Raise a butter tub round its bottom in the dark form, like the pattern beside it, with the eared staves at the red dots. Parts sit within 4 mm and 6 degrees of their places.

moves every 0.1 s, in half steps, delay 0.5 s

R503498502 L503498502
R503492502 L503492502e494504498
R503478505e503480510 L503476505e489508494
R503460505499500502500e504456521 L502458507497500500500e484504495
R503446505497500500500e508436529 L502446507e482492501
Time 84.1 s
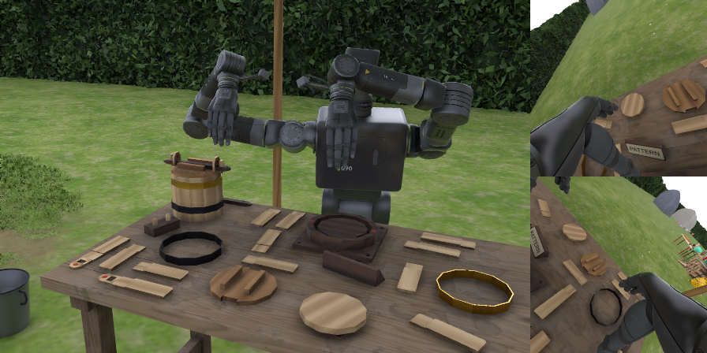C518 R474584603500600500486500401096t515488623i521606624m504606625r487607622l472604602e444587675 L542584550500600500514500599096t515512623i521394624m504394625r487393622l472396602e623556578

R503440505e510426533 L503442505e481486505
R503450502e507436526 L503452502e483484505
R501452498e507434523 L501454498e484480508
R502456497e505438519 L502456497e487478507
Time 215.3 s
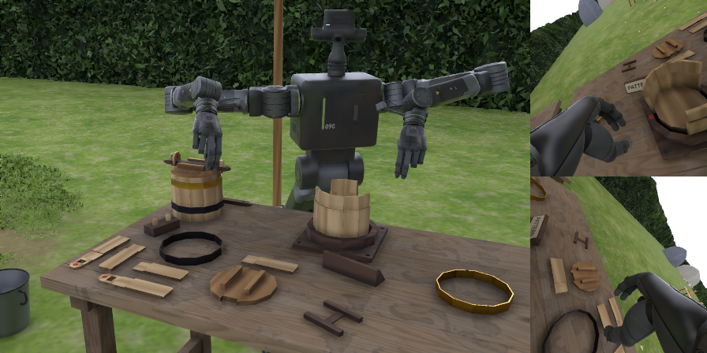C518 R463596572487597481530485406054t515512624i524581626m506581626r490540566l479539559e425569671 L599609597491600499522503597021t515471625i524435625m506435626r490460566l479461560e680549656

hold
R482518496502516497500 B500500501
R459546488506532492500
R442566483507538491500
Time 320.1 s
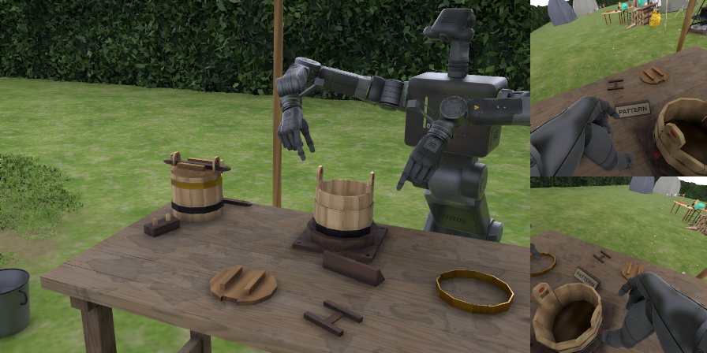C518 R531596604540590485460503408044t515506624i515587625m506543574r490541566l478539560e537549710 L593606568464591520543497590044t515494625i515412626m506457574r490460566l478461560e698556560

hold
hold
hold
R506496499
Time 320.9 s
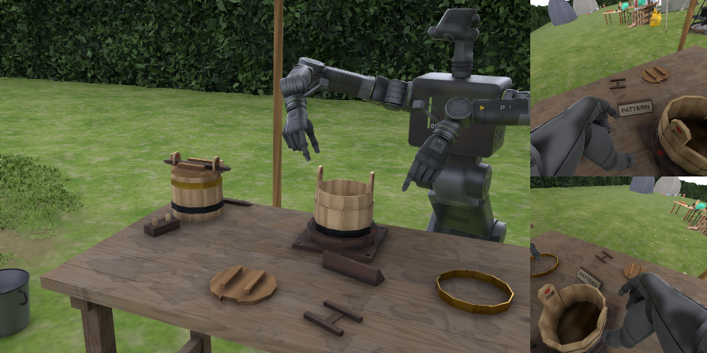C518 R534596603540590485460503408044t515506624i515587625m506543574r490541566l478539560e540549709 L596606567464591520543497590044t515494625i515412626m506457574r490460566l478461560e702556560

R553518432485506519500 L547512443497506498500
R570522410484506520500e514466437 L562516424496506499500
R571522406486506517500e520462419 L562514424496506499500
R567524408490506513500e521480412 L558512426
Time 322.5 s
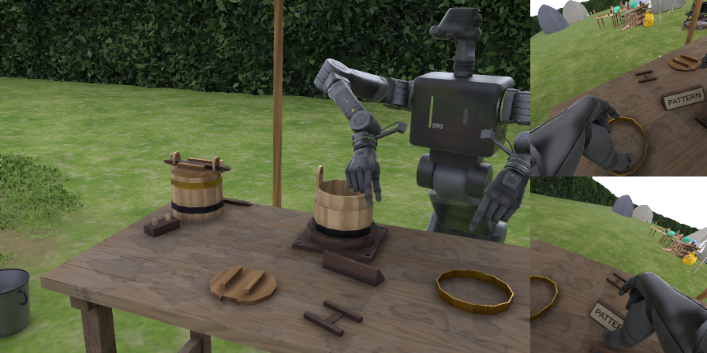C518 R572615553519593468452480415045t515506624i515587625m506543574r490541566l478539560e555548664 L628618525468592520552500585044t515494625i515412626m506457574r490460566l478461560e731564562

R576564458507508485500e568576449 L530562449500506503500
R568560462509510479500e566590458 L525562459500506503500
R556550468510510477500e566586468 L520550468500506503500
R531530483507506485500 L511530483502504501500
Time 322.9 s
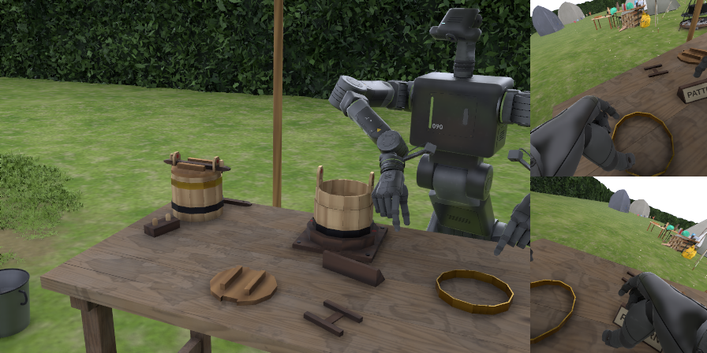C518 R590628539522592469446484417045t515506624i515587625m506543574r490541566l478539560e568563646 L639629510468592522556500583044t515494625i515412626m506457574r490460566l478461560e733570562

R510508497
hold
hold
hold
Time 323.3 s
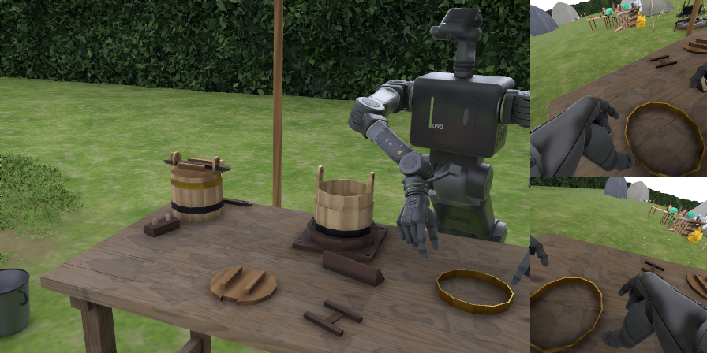C518 R603640531530591473441496420045t515506624i515587625m506543574r490541566l478539560e579575639 L644640501467591525560500580044t515494625i515412626m506457574r490460566l478461560e730577562

L502498501
hold
R498496503
hold
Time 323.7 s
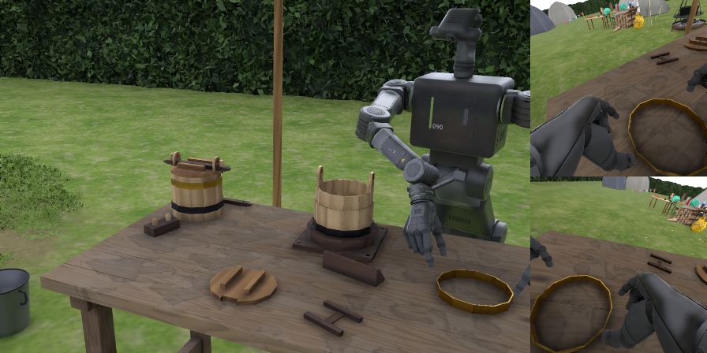C518 R606642530534590474439500421045t515506624i515587625m506543574r490541566l478539560e584581637 L645643500467591526561500580044t515494625i515412626m506457574r490460566l478461560e728580562

hold
hold
R499522504e510528500 L498520506500502500500
R501548506500500503500e519552502 L497542510
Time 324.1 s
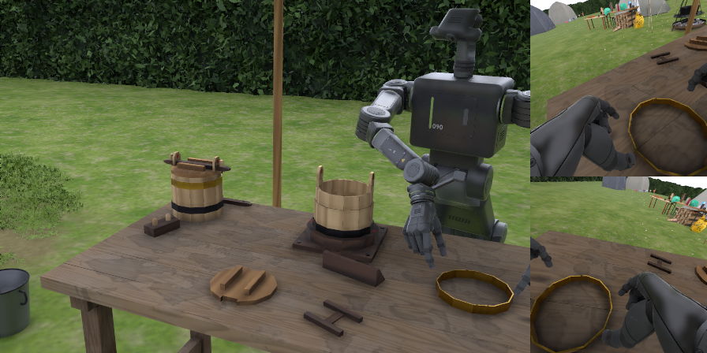C518 R606643529534590474439500421045t515506624i515587625m506543574r490541566l478539560e584581637 L645643499467591526560500580044t515494625i515412626m506457574r490460566l478461560e728580562

R502558504e527560501 L494554511
R506548499e531550499 L494546508499500502500
R507536498e531536496 L494534508
R508526499e529524495 L493524509
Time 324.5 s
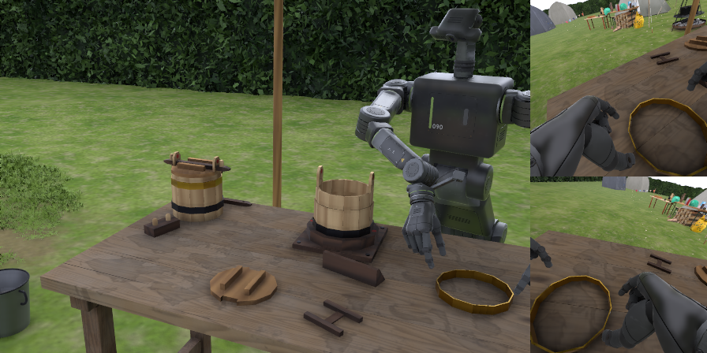C518 R606644529534590474439500421045t515506624i515587625m506543574r490541566l478539560e584583637 L645644500467591526561500579044t515494625i515412626m506457574r490460566l478461560e727581562

R508510496e528512494 L491510511
R509502495 L490502513
R512496494 L487498513
R512496494 L487496513
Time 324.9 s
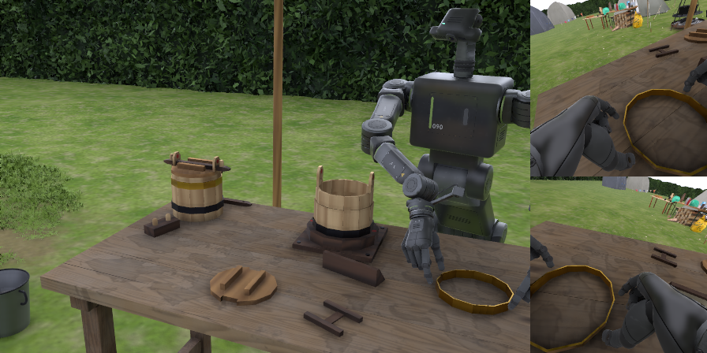C518 R606654529533591475439500420045t515506624i515587625m506543574r490541566l478539560e588592637 L644654501466591526561500579044t515494625i515412626m506457574r490460566l478461560e725585562

L490496510
R507496501 Lt502492500i501507500m500500499r500500499l501500499
R506490502t503501500i501500500 L494488508t502485500i501515500m500500497r500500497l501500497
R506480502t504501500 L494478508t503481499i502519499
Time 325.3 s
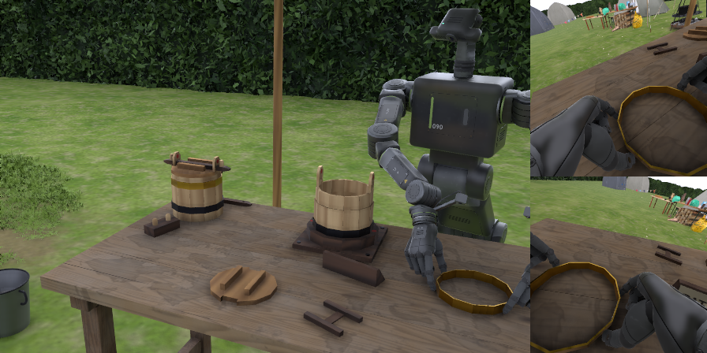C518 R608657528533591474439499420045t515506624i515587625m506543574r490541566l478539560e593595636 L642656502466591526561500579044t515494625i515412626m506457574r490460566l478461560e724587562

R506458502t505502500i502500500 L495456506t503486499i502515499m500500497r500500497l501500497
R509442502t507502501 L494444508t504489499m500500497r500500497l501500498
R509452502 L494456508t504494499i501506499m500500497l500500498
Rt508502501i502499500 Lt504497500i501504500m500500497r500500497l500500498
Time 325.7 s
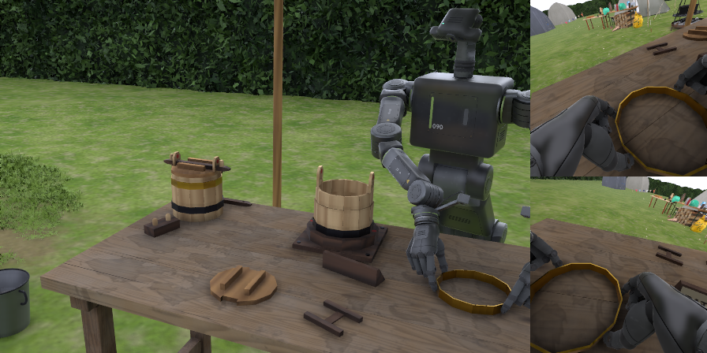C518 R609656527533591475439500421046t512505624i514588625m506543574r490541566l478539560e595595636 L641656503466591526561500579043t513493625i514412626m506457574r490460565l479461559e724587562

Rt509502501 L494494508t504499500i501502500m500500497
Rt509503501i502498501 Lt504500500i501501500m500499498r499499499l500499499
Lm500500501l500499500
R501478511501502498500t506501500i501497500 L484482518503502502500t504501500i501501500m500500503r500499502l500500502
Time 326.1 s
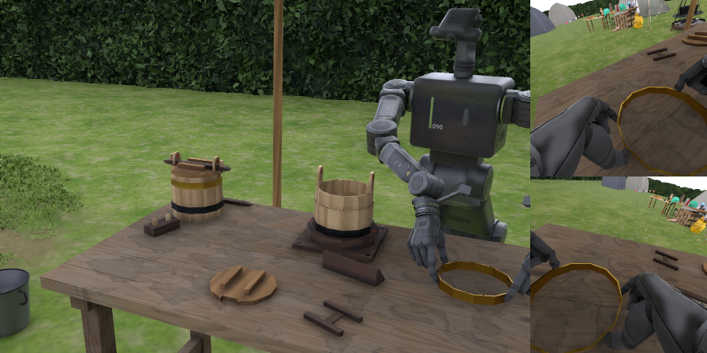C518 R609649527532591474439499421046t511505624i514589625m506543574r490541566l478539560e591592636 L641649503467591525561500579032t511485624i514419625m506456569r490460561l480461555e726583562

R489450527504504501500t503506500i500491500m500500499r500500499l501501499 L470462532506504505500i502500501r500500503
R478430541508506503500t503515500i501483499m500500497r500500497l501500497e444456517 L457446545508506506500t505501501m500500503r500500503l500501503
R473426547508504503500t503521499i501479498l501500497e441452520 L453440550509508505500e491474495
R470430551508504503500t504515500i502485499m500500497r500500497l501500497e446456524 L450440550509508505500i501501500m500500502r500500502e489472494
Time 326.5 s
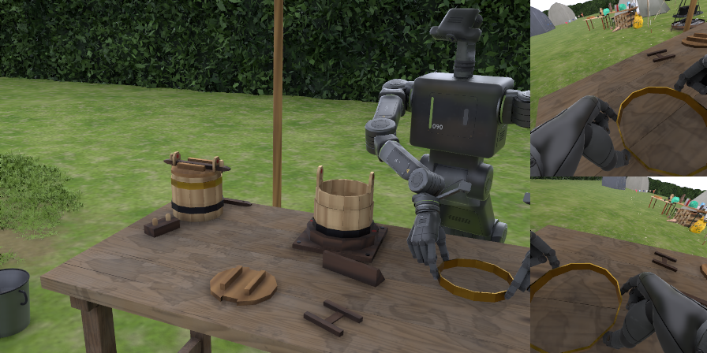C518 R608648527532591475439500421047t513504625i515589625m506543574r490541566l478539560e591591636 L641648503467591525561500579034t511486624i514418625m506456566r490459559l479460554e726582562

R470432548506504502500t505509500i502492500m500500497r499500497l501500497e451460527 L449440552506506505500
R472434549504504501500t505503500i502497500m500500497e452462529 L450442554505506504500t504500500m500500501l501500501
R472434549503502500500t505501500i502499500m500500497r500500497l500500498e455462528 L448440556505506504500m500500501
R468436551504502501500t505500500i501500500m500500497l500501499 L448442556505506504500r500500501
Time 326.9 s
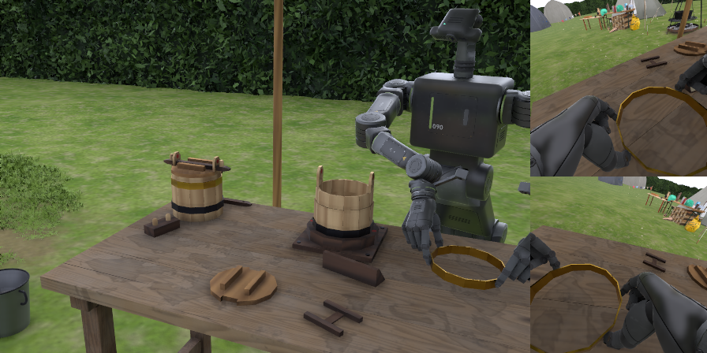C518 R603638534529593478436502423039t511508624i514581625m506544572r491541564l479539557e579584640 L635640509465589531563498577037t511488624i514416626m506456570r490459563l478461557e727579561

R468438551503502500500t505499500i501501500r500501498 L447442558505506504500m500500501
R466440552503502500500t505498501m500500501r500501500l500501501 L446444559506506502500
R465444554503502500500i501502501m500500502r500501502l500500502 L446444559
R465444554502502501500t505499501m500500503r500500503l500500502 L446446559503504502500
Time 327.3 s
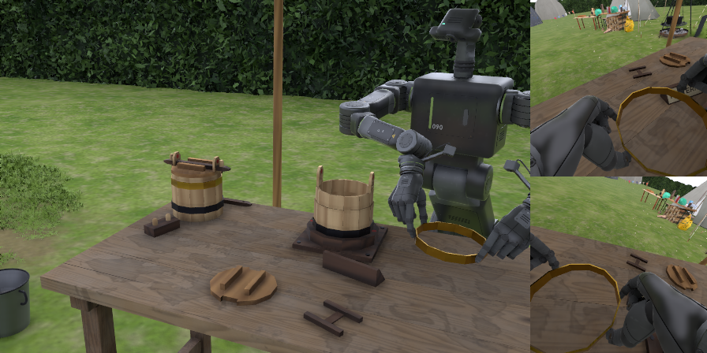C518 R595625544526594480433503425037t510510624i514581625m506544568r490540561l479539554e568576646 L626629518464587535566497575038t510489624i513416625m506456572r490459564l479461558e725573560

R464446556502504501500m500500503l500500502e465468544 L447448560503506502500
R464448556i502499500r500499502e467470545 L447450560503506502500e464472497
R463452557501504498500m500500502l500500501e468474551 L446450562502506501500
R459454559t504503500i502497500 L444452565502506501500
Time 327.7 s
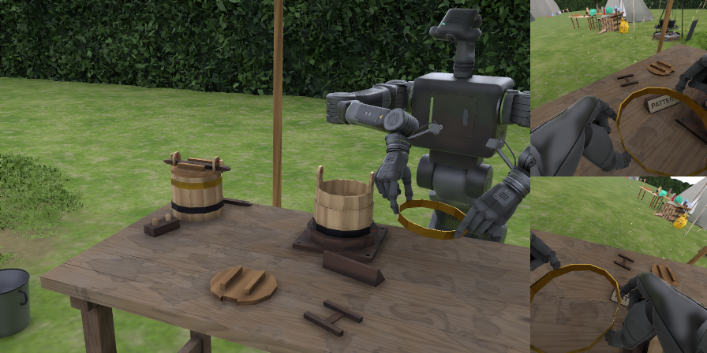C518 R587614555525595482432504427042t510507624i514583625m506544568r490541560l479540555e559570655 L616619528464585538568495573038t510489624i513416625m506456573r490459565l479461558e722568560

R459458562501504498500t504502500m500500499r500500499 L443456567500506500500
R459462562498504499500i501498500m500500499 L443458567500506500500
R459466562498504499500t504501500i501499500 L443460567499506502500
R458468563498504499500m500500501r500500501 L441464568499506502500e446474504
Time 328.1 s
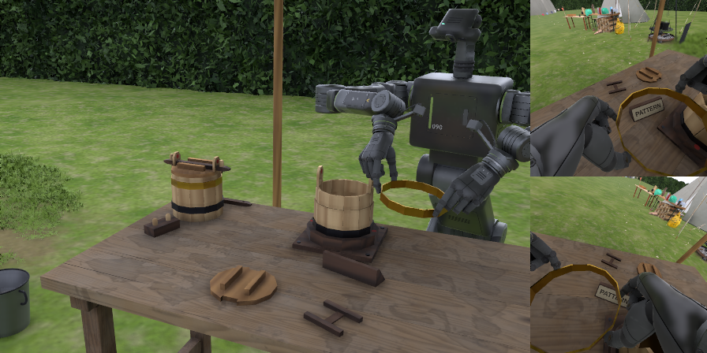C518 R578604566524595482429504429043t511506624i514585625m506543571r490540563l478540557e551564665 L607609538465584541570495571038t510489624i513416625m506456573r490459565l479461558e716563559

R457472565497504498500t505500500 L440468570497508500500e444474507
R457480568497504498500i502499500 L439472571498508499500e441474510
R456488569495506496500m500500501l501499501 L439476571496508499500e437476512
R456496569492506497500 L439482571494508498500e435478515
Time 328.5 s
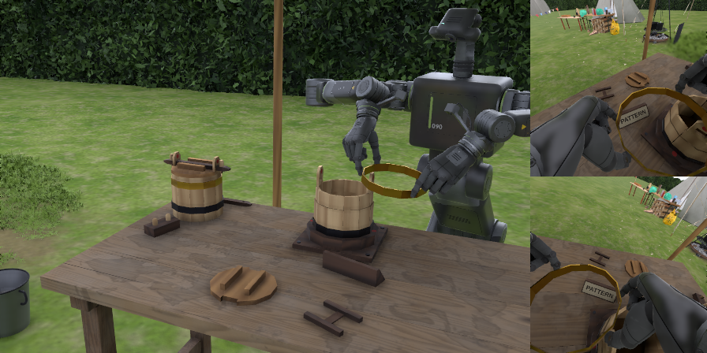C518 R568597578523595481427505432043t510506624i513584625m506543570r491540562l478540557e545562677 L596602550467585541573495569038t510489624i513416625m506456573r490459565l479461558e708558559

R456504569491506495500m500500501r500500501 L439488571493508499500e432480518
R458514569488508496500e492518591 L440494570490510497500e429482523
R463520567487508495500 L441498568488512496500e426482526
R475516549488506496500 L455498554490510497500
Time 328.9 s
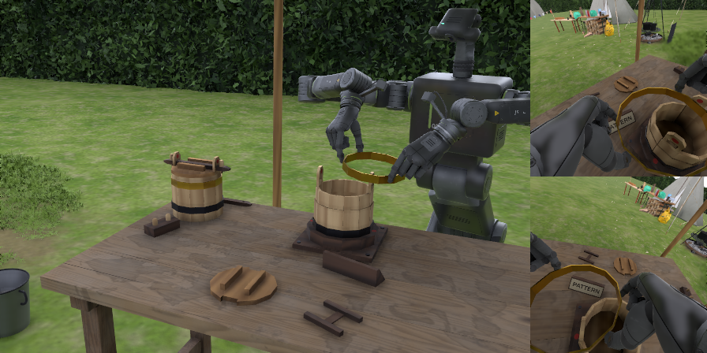C518 R557593592524595478424504435044t511505624i513585625m506543571r491540563l479540557e540562693 L584598562470586541576496565038t510489624i513416625m506456573r490459565l479461558e697553561

R491508524 L475496531
R506500502 L494496511499502502500
hold
Rm500500501
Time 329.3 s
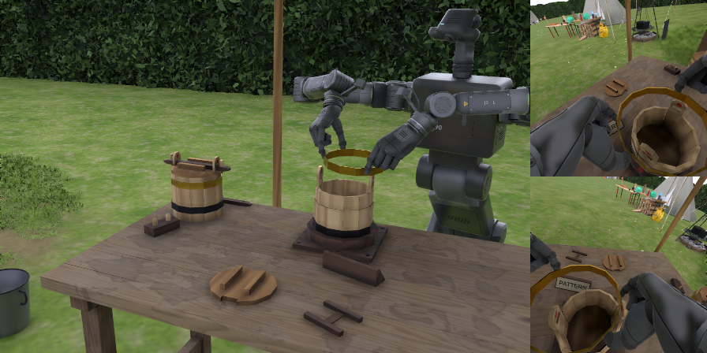C518 R547596605525592470420501439044t511505624i514585625m506543572r491540564l479539558e538566712 L572597574475590536579497561038t510489624i513416625m506456573r490459565l479461558e683549565

Rl500500501 L500496510500500503500
R510496497501498506500 L501502508502500507500
R512496491504498511500 L505510504506498512500
R513500490 L506514502
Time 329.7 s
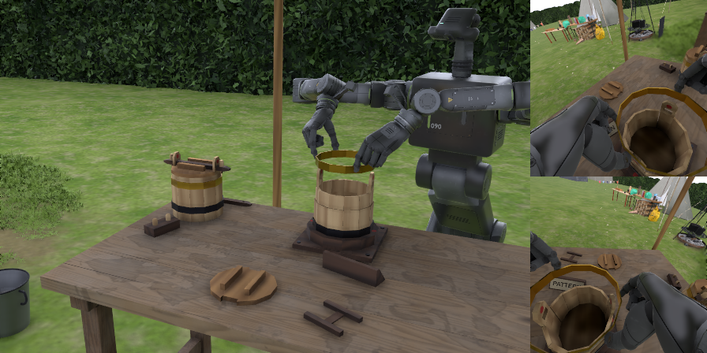C518 R545597608525591467420501441045t511505624i514585625m506543572r491540564l479539558e538567716 L569597577476591534580499559038t510489624i513416625m506456573r490459565l479461558e680548566

R512506491500498503500 L505512504502500507500
R510510497 L501508508
R508508499 L499506512
R506502499 L497500510
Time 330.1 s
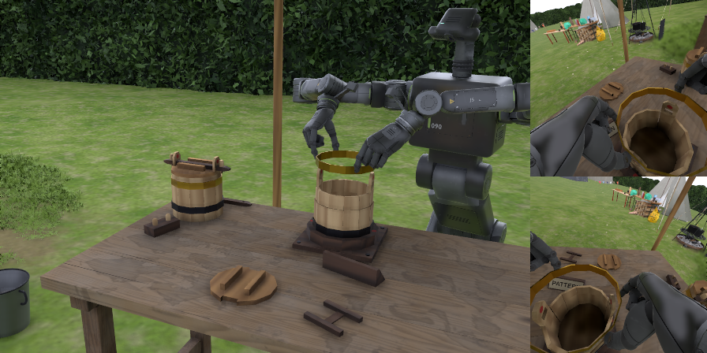C518 R545597608522592468420499440045t511505624i514585625m506543573r491540564l479539559e538566715 L570599577473590535580501560038t510489624i513416625m506456573r490459565l479461558e682549565

R504498498 L495498509
R507498498
R507500498 L498496509501502498500
R507504498498498496500 L498496509500502497500
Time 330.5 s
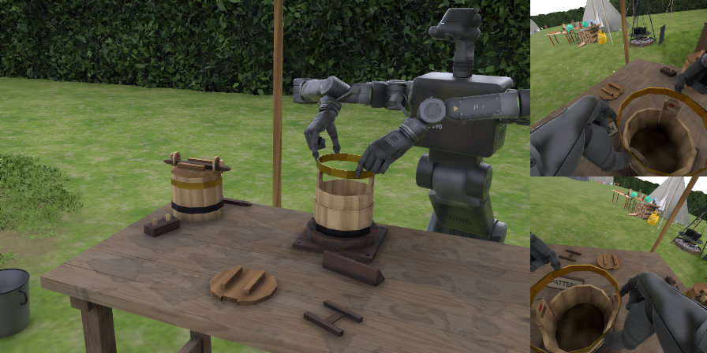C518 R545600608521593469420498440045t511505624i514585625m506543573r491540564l479539559e538567714 L570602576470589536579502561038t510490624i513416625m506456573r490459565l479461558e683551564

R507506498495498493500 L498498509498502496500
R507510498496500492500 L498500509497500495500
R507512498496500492500 L498502509497500495500
R508506496
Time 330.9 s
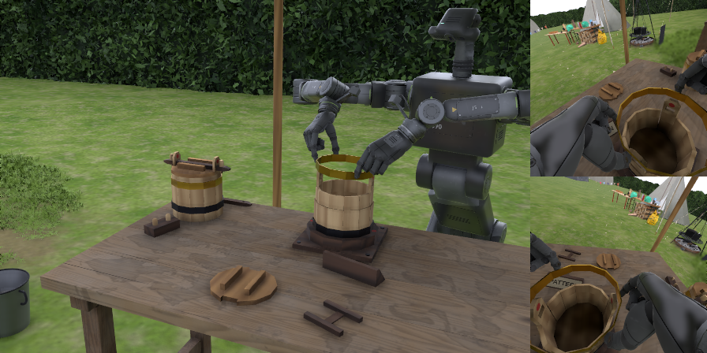C518 R545600608521593469420498440045t511505624i514585625m506543573r491540564l479539559e538567715 L570602576471589536580502561038t510490624i513416625m506456573r490459565l479461558e682551564

R508500496 L499498507500502500500
hold
L499494507
hold
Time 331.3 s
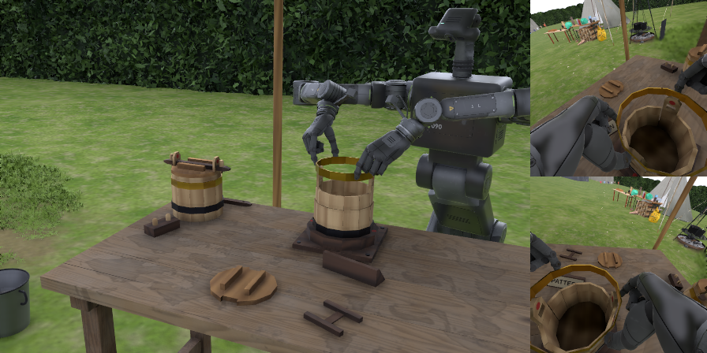C518 R545602608525591468420500440045t511505624i514585625m506543573r491540564l479539559e538569716 L570603577474590534579500561038t510490624i513416625m506456573r490459565l479461558e681551565

R510504497 L499502507
R508516499 L499514507
R507528498 L499526507
R507530498 L497530508500502500500
R507528498 L497530508
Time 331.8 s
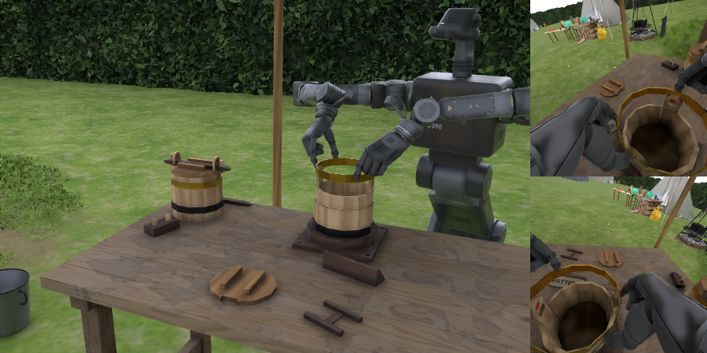C518 R545603608526591467420501440045t511505624i514585625m506543573r491540564l479539559e538569717 L570603576475591534580499561038t510490624i513416625m506456573r490459565l479461558e680551565

R508522496 L499522507e492510501
R508518496 L499516507e496502502
R510516497 L501514508
R510512497 L499512507
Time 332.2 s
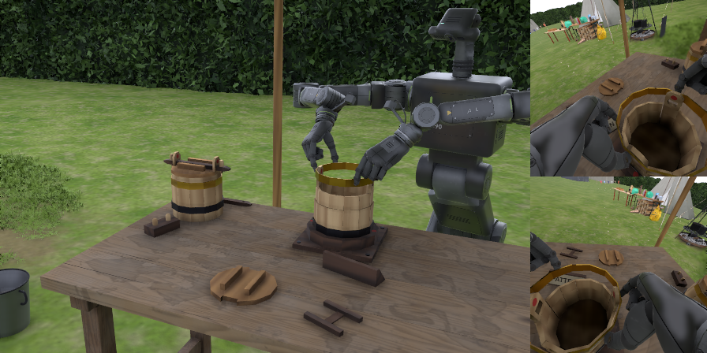C518 R545609608526591467420501440045t511505624i514585625m506543573r491540564l479539559e538572717 L569609576476591534580499560038t510490624i513416625m506456573r490459565l479461558e679553565

R508514496 L499514507
R508520496 L499520507
R508528496 L499528507
R508530496 L499532507
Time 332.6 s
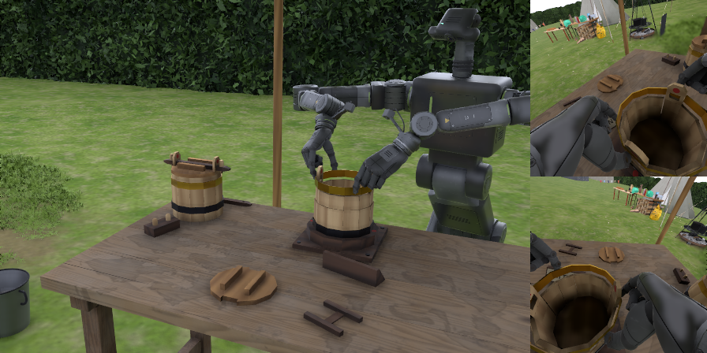C518 R545613608526591467420501440045t511505624i514585625m506543573r491540564l479539559e538573717 L569613576476591533580499560038t510490624i513416625m506456573r490459565l479461558e678554565

R508528496 L499528507
R510520497 L499520507
R510514497 L499512507
R506504502t504501501i501500501 L502506504t505500500i502501500
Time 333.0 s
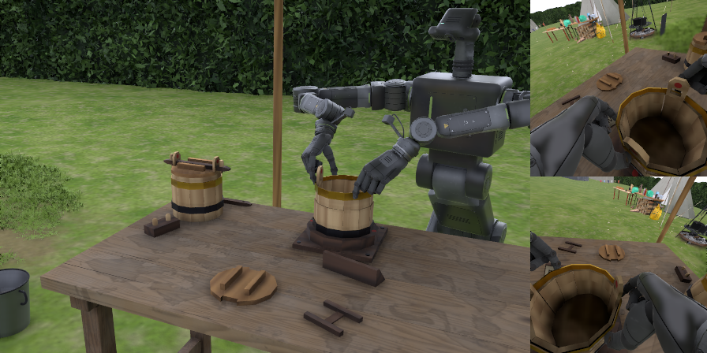C518 R545618608526591467420501440045t511505624i514585625m506543573r491540564l479539559e538575717 L569618576476591533580499560038t510490624i513416625m506456573r490459565l479461558e678557565

R499498507t504499501i501503501r499500501 L507498498t505503501i502497500m500500501r500500501l500500501
R493496515t503498500i501505500m500500501l500500501 L513492490t504507501i502494500
R487492523t503497500i501505500r500500501e501488524 L519488479t503508500i501493500m500500501l500500501
R483472528t501498500r500500501 L522470472t501505500m500500501e523486493
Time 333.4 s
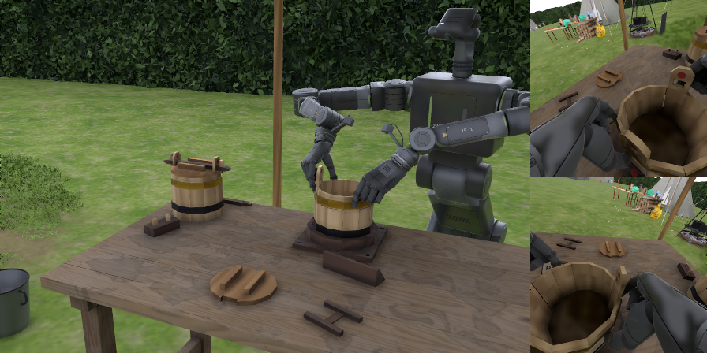C518 R545624608526591467420501440045t511505624i514585625m506543573r491540564l479539559e538578717 L569624576476591533580499560038t510490624i513416625m506456573r490459565l479461558e677560565

R483442528 L522444472e524470496
R487438523 L517438478
R496464512 L512466491
hold
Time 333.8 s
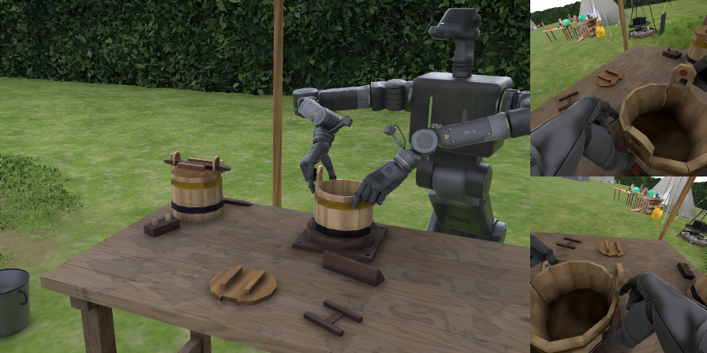C518 R543624610526591467420501440048t514503624i515589626m506543574r490540565l479539559e538578719 L571623575476591534580499560045t515495625i515411625m506456573r490459565l479461559e678561564

hold
L501498498
hold
hold
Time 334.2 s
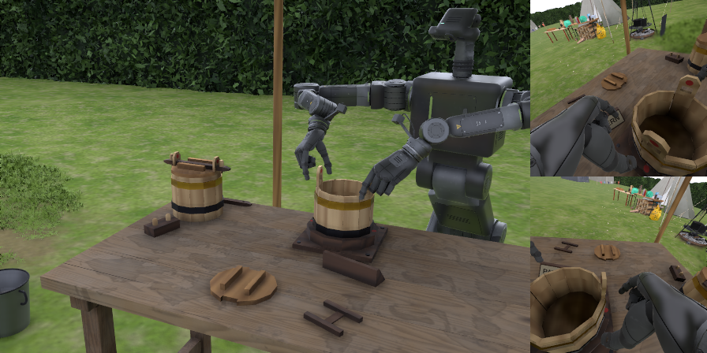C518 R540614615526591467420501440051t515502624i515592626m506543574r490540566l479539560e539573725 L574614570476591534580499560051t515498625i515408625m506456574r490459566l479461559e684556563

R504496501
R506496499 L504496501
hold
hold
